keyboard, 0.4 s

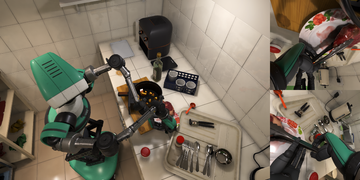R 164 983 484, -19 97 -13, 96 16 -23, 23, tips 15 28 124, 23 66 125, 6 66 125, -10 40 66, -22 39 60. L 167 1021 547, 97 14 -18, 19 -94 28, 28, tips 15 -19 124, 20 -62 125, 4 -61 125, -12 -59 121, -27 -58 110. Base. Camera 1123, -3 77 63, 100 4 0

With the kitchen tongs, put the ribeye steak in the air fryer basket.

R> x7 thumb 0 -2 0 index 0 2 0 middle 0 -5 0 L> x15
